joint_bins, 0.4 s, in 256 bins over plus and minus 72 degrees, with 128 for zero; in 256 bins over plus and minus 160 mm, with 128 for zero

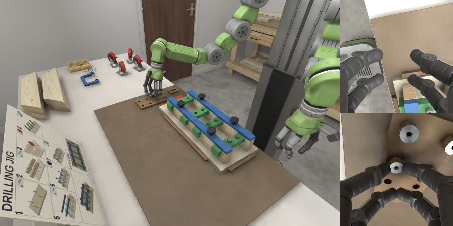R joints 18 18 15 75 155 112 19, 616 -321 909, 32 11 -94, -31 95 0, 12, tips 18 -13 146, 18 15 146, -18 6 144, -18 -6 144. L joints 24 -16 80 53 69 -158 -147, 456 362 1012, 0 0 -100, 98 -20 0, 33, tips 19 24 147, 18 -25 147, -18 -24 147, -18 24 147. Torso joints 779. Base. Camera 997 521 1481, -40 -68 -61, -85 52 -1

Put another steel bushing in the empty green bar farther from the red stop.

127 127 133 131 123 138 125 0 128 137 122 128 116 117 128 116 118 128 140 118 128 128 128 128 128 128 128 66 128 128 128 128 128 128 128 128 128 128 128 128 128 128 128 128
